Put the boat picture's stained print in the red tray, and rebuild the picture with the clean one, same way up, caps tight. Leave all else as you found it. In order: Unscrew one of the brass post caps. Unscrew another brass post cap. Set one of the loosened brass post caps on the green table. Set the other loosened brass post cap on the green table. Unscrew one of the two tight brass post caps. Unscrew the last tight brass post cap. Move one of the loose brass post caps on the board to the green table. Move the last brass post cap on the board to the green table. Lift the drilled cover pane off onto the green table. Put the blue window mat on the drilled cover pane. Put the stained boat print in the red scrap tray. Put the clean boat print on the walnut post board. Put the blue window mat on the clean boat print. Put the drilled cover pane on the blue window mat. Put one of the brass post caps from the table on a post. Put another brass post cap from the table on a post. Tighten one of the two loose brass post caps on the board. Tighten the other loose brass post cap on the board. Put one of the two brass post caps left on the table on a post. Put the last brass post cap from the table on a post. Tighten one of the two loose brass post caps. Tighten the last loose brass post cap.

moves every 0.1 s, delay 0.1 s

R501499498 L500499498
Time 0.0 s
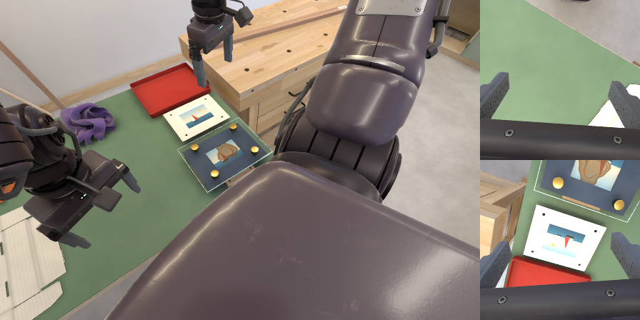C556 R485589380500600500450500413110e548503341 L442601289500600500450500413110e440488221 E440556

hold
R502500499500501500500
R504500500500502501500 L501500499
R506501500499503502500
R507503500499504503500
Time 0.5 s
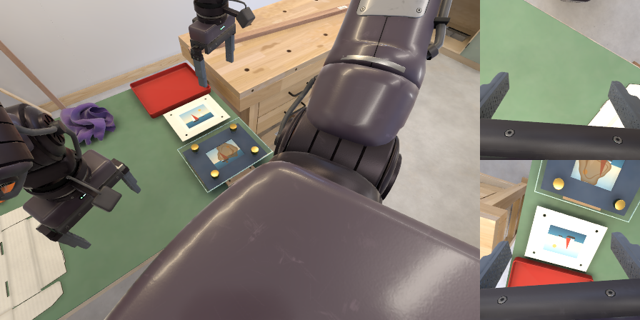C556 R486589381499600499449499414110e549503341 L442601289500600500450500413110e440488221 E440556

R509505501498505503500
R510506500497505503500
R510508499497506504500
R510511497496506505500
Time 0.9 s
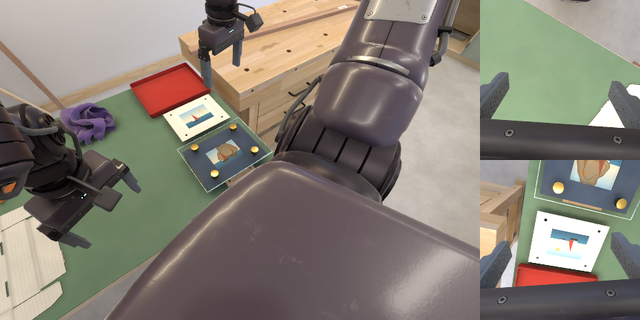C556 R490592381494600496443493418110e554507342 L442601289500600500450500413110e440488221 E440556

R509513495495506505500
R507515494495507505500e514522505
R503518491494506505500e514526506
R499521488493505506500e512529507
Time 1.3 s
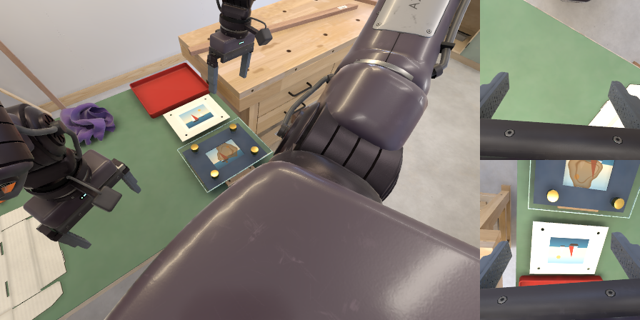C556 R493599380486598489436482426110e562515343 L442601289500600500450500413110e440488221 E440556

R495522485492505506500e510530507
R490523482492503506500e507532508
R485523478491502506500e501534510
R479522475491500505500e499534511
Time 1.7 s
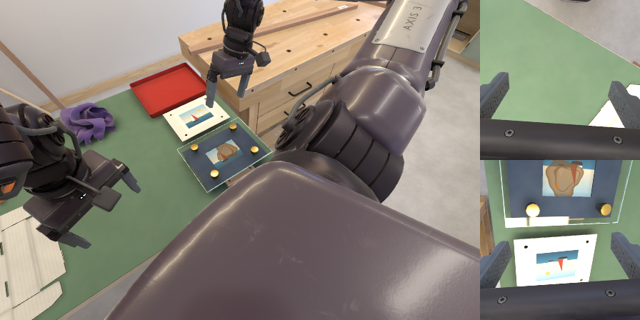C556 R490609373476595478434467433110e566528345 L442601289500600500450500413110e440488221 E440556

R474520472492498505500e493535512
R470518469492497504500e488534513
R467515466493495504500e483531514
R465512465494493503500
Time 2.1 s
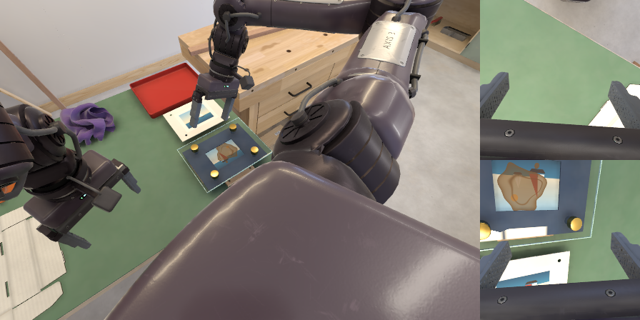C556 R478618361471589465438455436110e564542350 L442601289500600500450500413110e440488221 E440556

R463507464495492503500e474525514
R464505463496491502500e471518513
R466502464498490501500e467513512
R468499466501489500500e465507511
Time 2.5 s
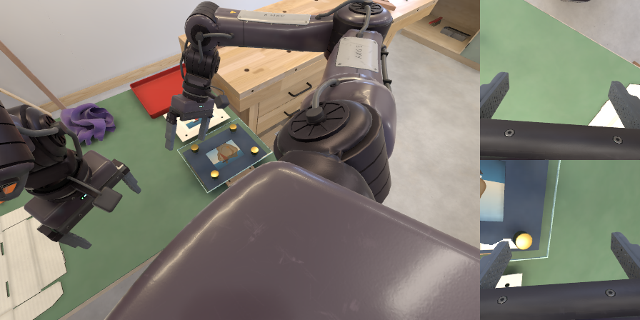C556 R462622346473585455448448432110e554552355 L442601289500600500450500413110e440488221 E440556

R471498468502488500500e463502510
R474495470504488500500e464496508
R478495474506489499500e464491507
R482494479508490498500e465488505
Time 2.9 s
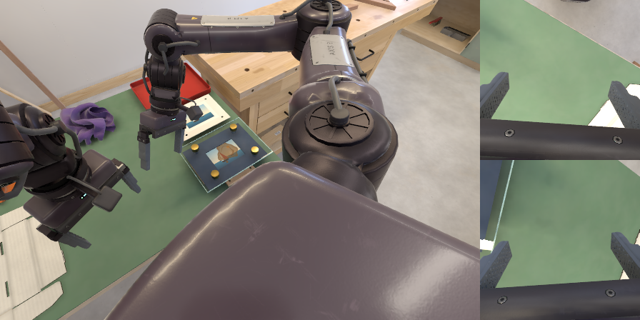C556 R450621332482587455461451422110e538553359 L442601289500600500450500413110e440488221 E440556

R485494483509490497500e465485503
R487494488509491498500e468481500 Le499500503
R490493492510492498500e471480498
R492493496511493498500e474478497
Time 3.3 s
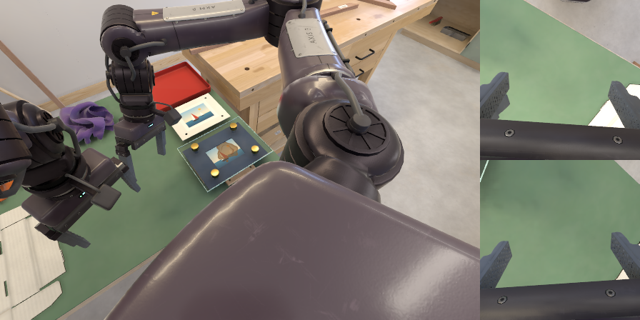C556 R444618326491593465472464411110e524547361 L442601289500600500450500413110e441489221 E440556

R494494500512494497500e475476495
R496492503512495498500e480477494
R497491505511496498500e484478494
R498492506510496498500e484480493
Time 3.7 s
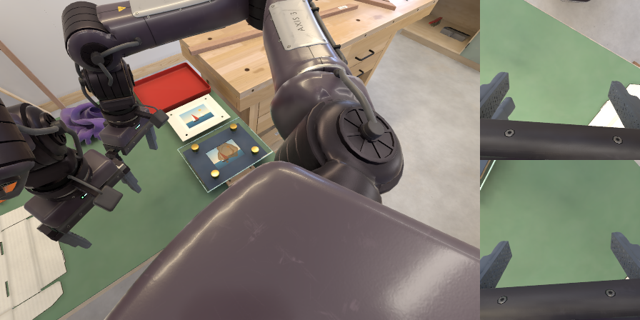C556 R441616327497598481479481404110e515536359 L443601289500600500450500413110e440488222 E440556

R498492507509497498500e487481493
R499493507508498499500e491484494
R499494507507499499500e492488495
R500495505506499499500e493489495
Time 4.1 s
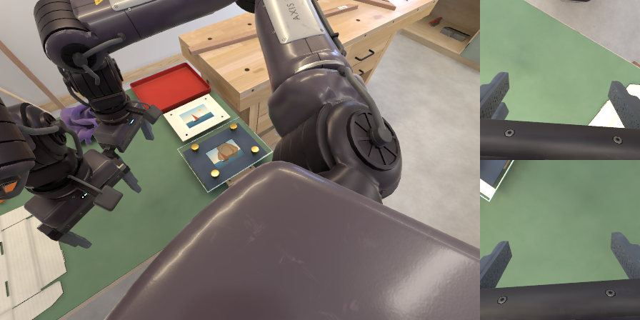C556 R440613331499600494483494402110e510528356 L443601289500600500450500413110e440488222 E440556

R500495503504499500500e496491496
R500496501503499500500
hold
hold
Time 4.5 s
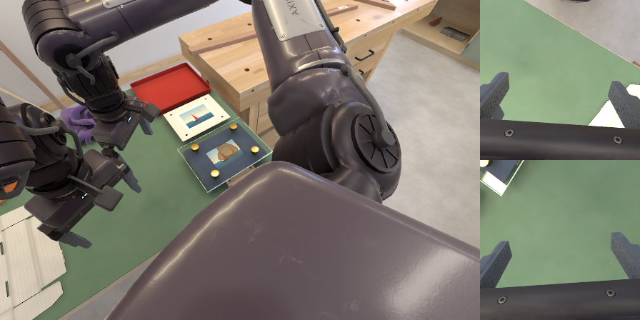C556 R440612333500600500484500401110e508524354 L443601289500600500450500413110e440488222 E440556

hold
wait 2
R501498497
hold
hold
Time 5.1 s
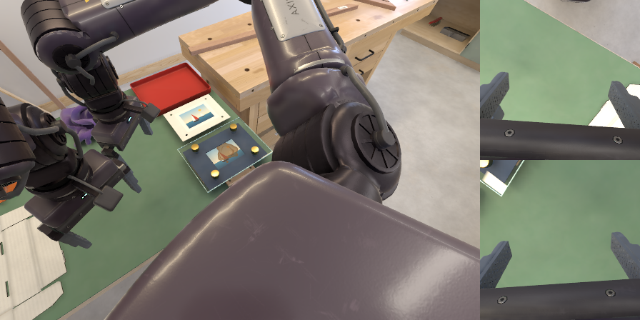C556 R440611332500600500484500401110e508524354 L443601289500600500450500413110e440488222 E440556

hold
B500500499
B503500491
B507500479
B511501465
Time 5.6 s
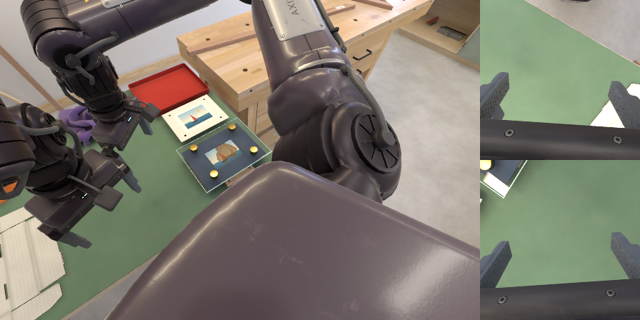C556 R440611333500600500484500401110e507524355 L442601289500600500450500413110e440488221 E440556

B514501454
B517500444
B520500436
B522500430
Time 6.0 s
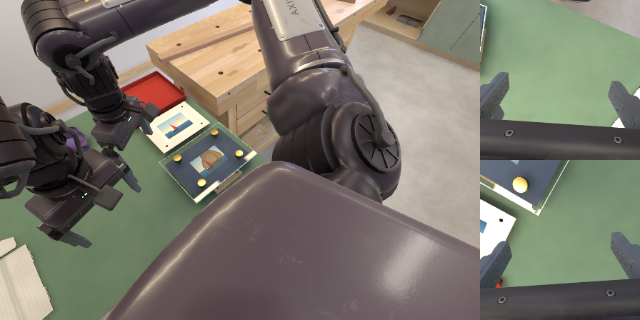C556 R440611333500600500484500401110e506524354 L443601290500600500450500413110e442488220 E440556

B523500426
B523500425
B522500427
B521500431
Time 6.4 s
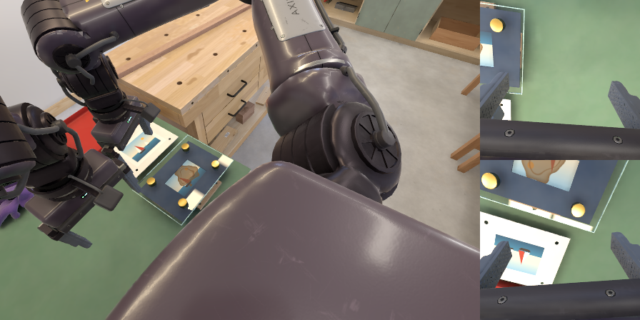C556 R440611332500600500484500401110e506524353 L443601289500600500450500413110e442488219 E440556

B520500437
B517500445
B514500455
B510500467
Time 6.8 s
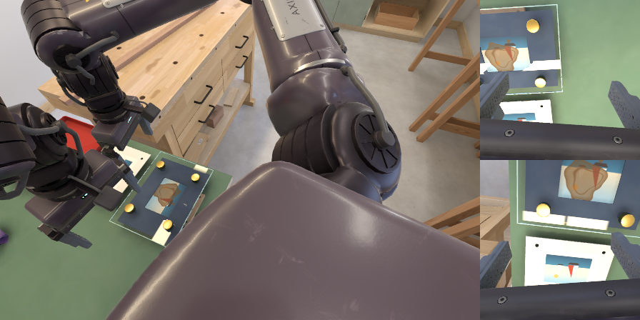C556 R440611332500600500484500401110e507524353 L443601289500600500450500413110e441488220 E440556

B506500480
hold
hold
hold
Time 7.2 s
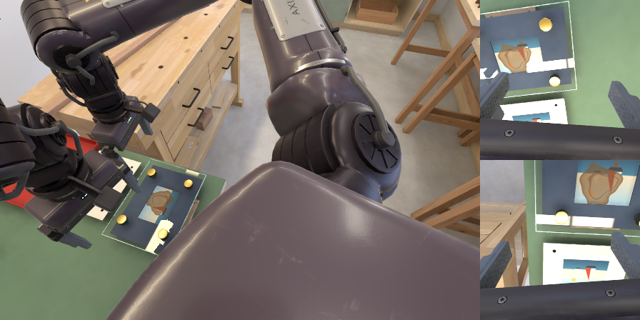C556 R440611332500600500484500401110e508524354 L443601289500600500450500413110e440488221 E440556

hold
hold
hold
hold
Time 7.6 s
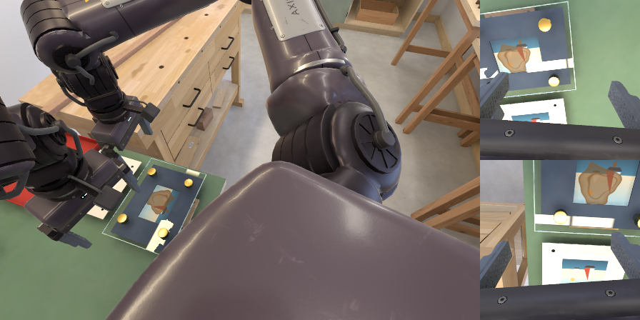C556 R440611332500600500484500401110e508524354 L443601289500600500450500413110e440488222 E440556

hold
hold
E509499
E531497
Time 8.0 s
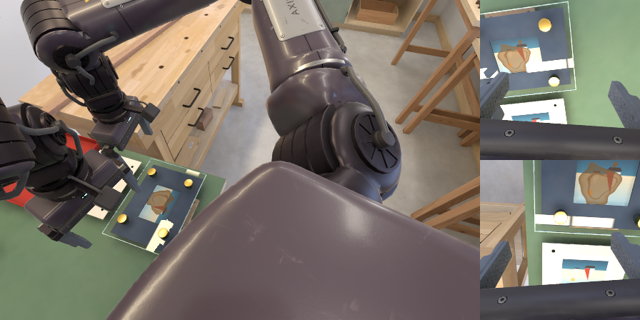C556 R440611332500600500484500401110e508524354 L443601289500600500450500413110e440488222 E441556

E563494
E596490
E622487
E637486
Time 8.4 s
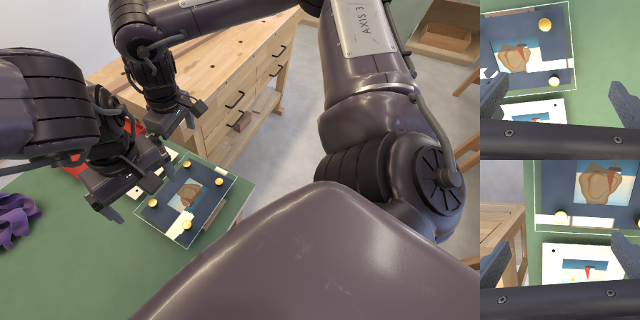C554 R470612346500600500457500410110e541525347 L460601303500600500428500431110e439489239 E457555

E640486
E630487
E607489
E575492
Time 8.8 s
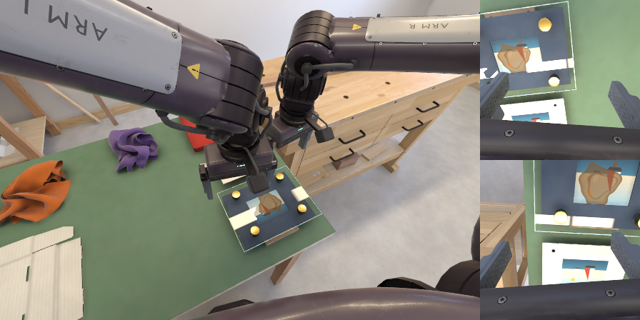C551 R537613344500600500414500449110e597525305 L506602314500600500402500483110e452490273 E491551

hold
hold
hold
hold
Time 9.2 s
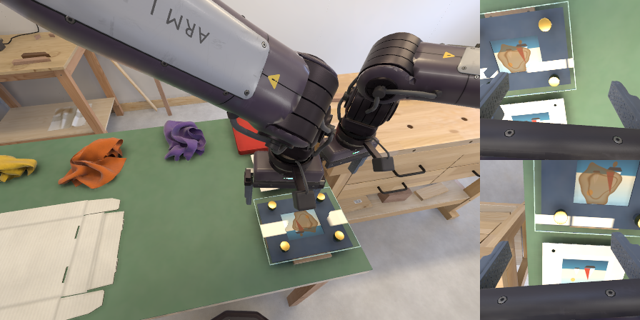C550 R558613335500600500406500467110e609526285 L521603312500600500400500502110e461490281 E502550

hold
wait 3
Le497506509
Le494509514
R499501499500502500460 L500500498500501500460e495508512
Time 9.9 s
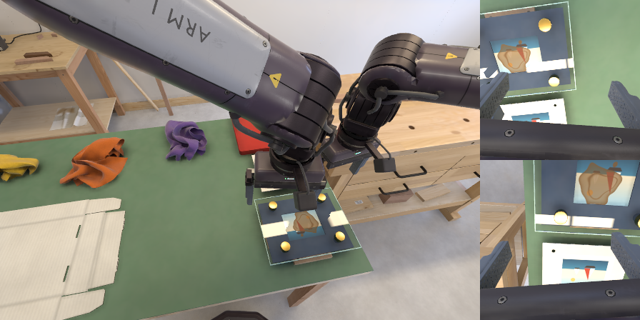C550 R558613334500600500406500467110e609526285 L521603312500600500400500503110e460491283 E502550

R499504499500506500460e497497502 L502500494500502500460e500505506
R499509498500512500460e496496502 L506500487500504500460
R499515497500520500500e497504505 L512501478501507500500
R499520497500525500460e499511506 L514505475501508500500
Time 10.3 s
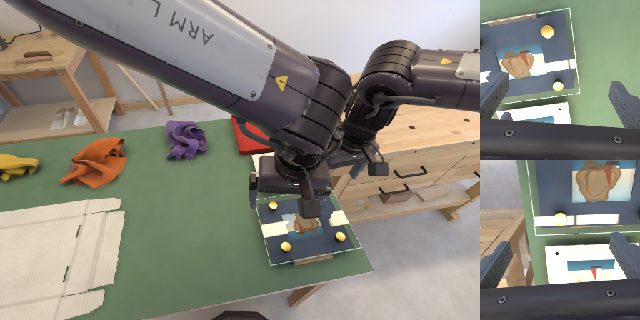C550 R558616334500600500402500480100e609525285 L524603308500600500400500507104e459493285 E502550

R500518498500523500460 L512513478500507500460
R499512499500516500461 L508521485500505499460
R498505500501508500500 L503526492500502499470e512516514
L499529497
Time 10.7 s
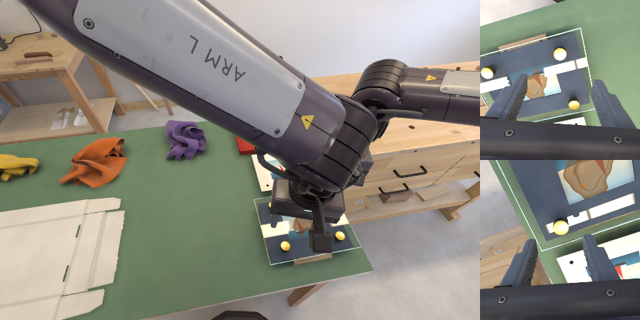C550 R558623334500600500401500510042e609529287 L529610300500600500401500516070e465494285 E502550

R499499499 L499528499
L499524499e508518514
L499516499e503516514
L499509499e501512510
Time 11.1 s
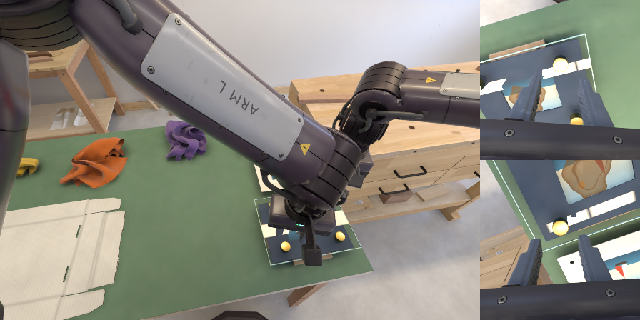C550 R558623334500600500401500511039e609529287 L529622300500600500401500516040e469502291 E502550

L499503499
hold
hold
hold
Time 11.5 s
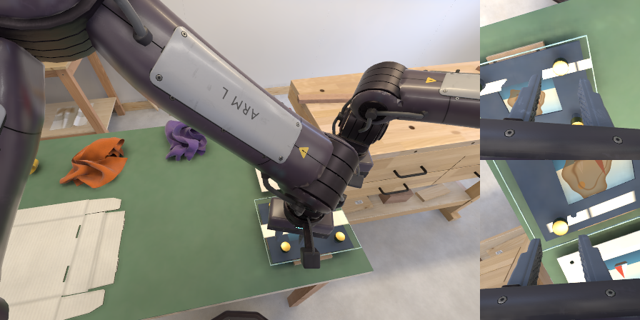C550 R558623334500600500401500510039e609529287 L529623300500600500401500516040e469505294 E502550

hold
L498499499
hold
hold
R499502499 L499502498
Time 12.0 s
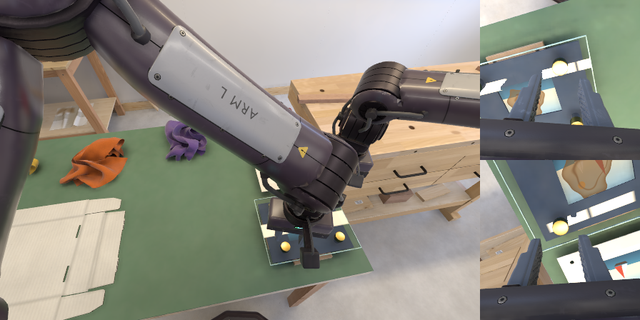C550 R558623334500600500401500510039e609529287 L529623300500600500401500516040e469505294 E502550

R499506499 L499506498
R499512498 L499512499
R499516498499499500500 L499516500
R499518499 L499519499499499500500
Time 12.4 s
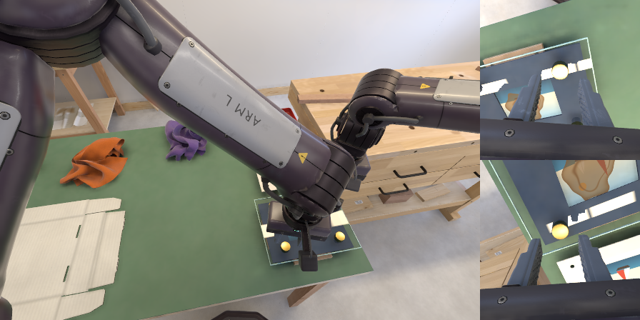C550 R558627334500600500401500510039e609531287 L529627300500600500401500516040e470506295 E502550

R498518499 L499519499e505518510
R499516499 L498517499e502518511
R499513499 L499513499e502516509
R499508499 L499508499e503511505
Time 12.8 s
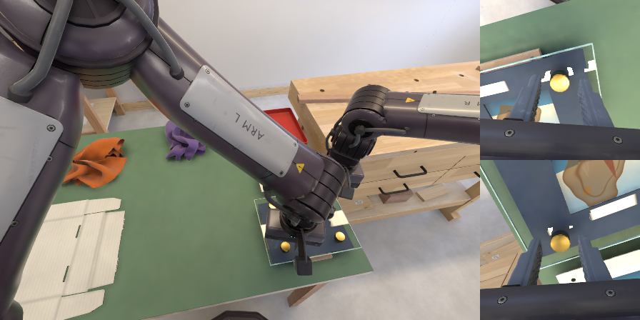C550 R558635334500600499400500510039e608534289 L528635300500600499401500515040e472513298 E502550

R499505498 L499505498e503506502
Le502503501
R499500499 L499500499
hold
R499499499500500499460 L499499499500499500460
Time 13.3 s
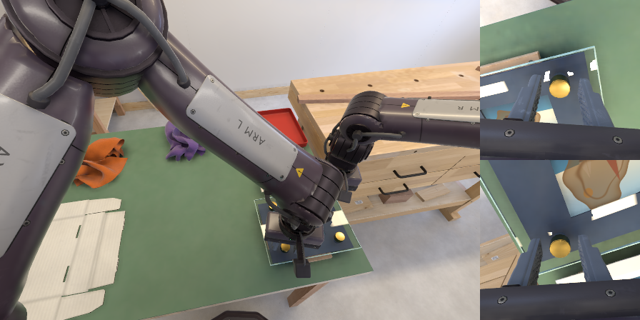C550 R558638334500600499400500510039e608536290 L528637300500600500401500515040e473516300 E502550

L499499499
R499499499501500500500
hold
hold
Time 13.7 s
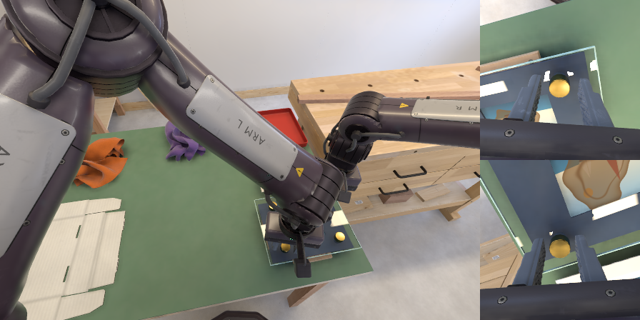C550 R558638333500600500400500510022e608536290 L528637300500600499401500514038e473516300 E502550

hold
hold
hold
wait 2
R499499499500475500500 L499500499501476500500
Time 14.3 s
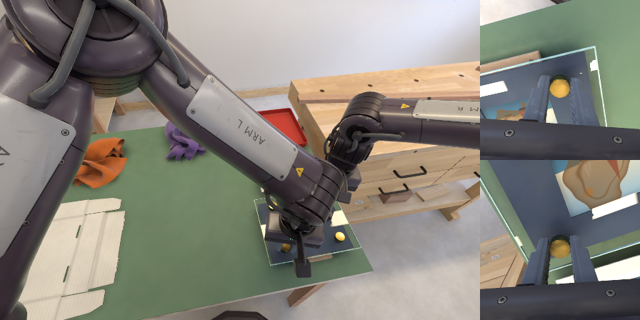C550 R558638333500600500400500510021e608536290 L528637300500600499401500514021e473516300 E502550

R499499499500450500500e494490503 L499500499501451500500e487524517
R499499499500441500500e495493502 L499499499500441500500
R499499499500441500500 L499499499499440500500
R499499499500441500500e498502502 L499499499500441500500
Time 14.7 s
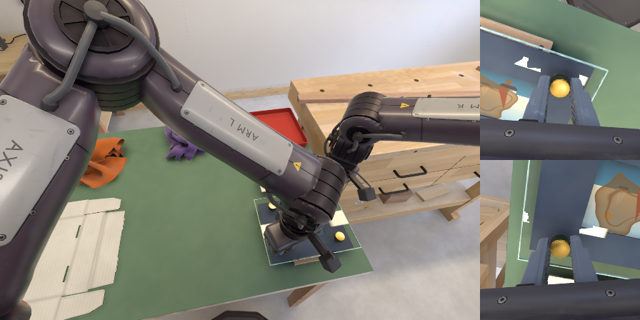C550 R558637333500600500418500443021e607533290 L528637300500600500415500448021e469522305 E502550

R499499499500441500500e499504502 L499499499500441500500
R499499499500441500500 L499499499500441500500
R499499499500440500500e500502501 L499499499500441500500
R499499498500440500500 L499499499500441500500e495516505
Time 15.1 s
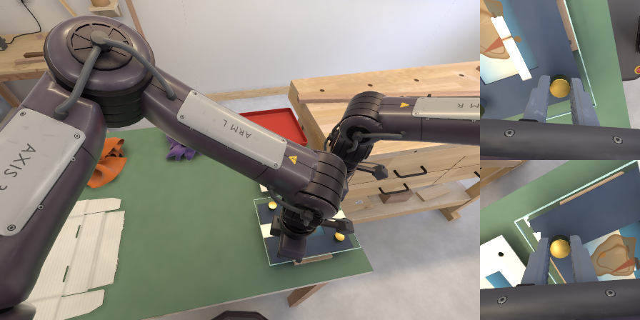C550 R558637334500600500493500400021e607533290 L528637300500600500487500401021e464531309 E502550

R499499498500441500500e498501502 L499499498500441500500
R499499498500441500500 L499499498500440500500
R499499498500441500500e498500502 L499499498501440500500e497513503
R499499498500440500500e500504501 L499499498501441500500e501501500
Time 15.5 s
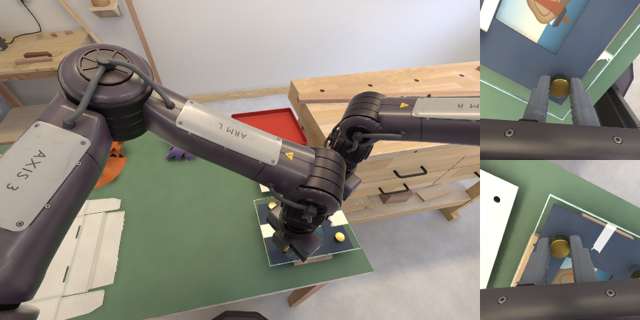C550 R558637333500600500573500432021e607533290 L528637299500600500570500429021e462539311 E502550

R499499498500440500500 L499499499500441500500e502499499
R499499498500441500500e499502501 L499499499500441500500e502498499
R499499498500441500500 L499499499500441500500e501503500
R500499498500441500500e500503501 L499499499500441500500e501501500
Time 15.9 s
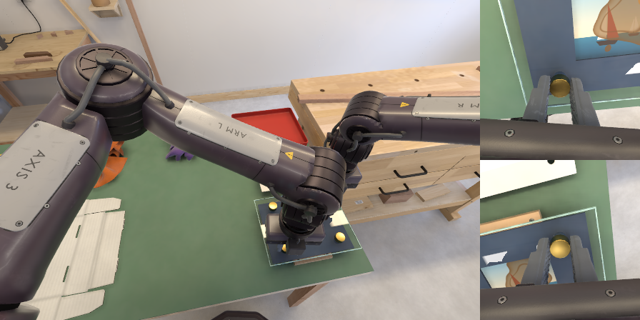C550 R558637334500600500599500515021e607533290 L528637300500600500600500509021e462538311 E502550

R500499498500441500500 L499499499500440500500e503500499
R500499498500441500500e498499502 L500499499500440500500e500500499
R500499499500440500500e499503501 L500499499500441500500e502500500
R500499499500440500500 L500499499500441500500e500500500
